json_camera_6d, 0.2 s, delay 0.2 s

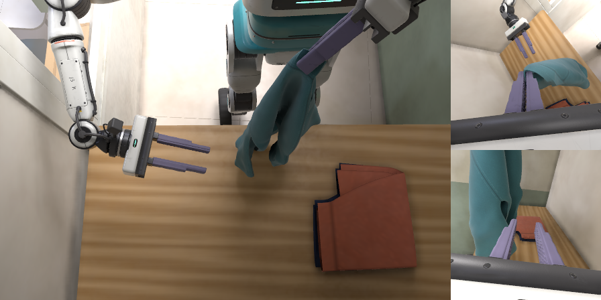R -52 22 895, 96 21 16, -17 96 -24, 37. L 128 -136 608, -53 42 73, 38 -66 65, 3. Base. Camera 1193, 0 -25 -97
{"right": {"position": [-0.052, 0.022, 0.895], "rotation": [0.204, -0.209, -0.956, -0.167, 0.955, -0.244], "gripper": 0.037}, "left": {"position": [0.128, -0.136, 0.608], "rotation": [-0.757, -0.625, -0.192, 0.377, -0.656, 0.654], "gripper": 0.003}, "base": [0.000, 0.000, 0.000]}

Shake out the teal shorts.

{"right": {"position": [-0.052, 0.022, 0.895], "rotation": [0.204, -0.209, -0.956, -0.167, 0.955, -0.244], "gripper": 0.037}, "left": {"position": [0.127, -0.128, 0.602], "rotation": [-0.889, -0.169, -0.427, -0.073, -0.866, 0.495], "gripper": 0.003}, "base": [0.000, 0.000, 0.000]}
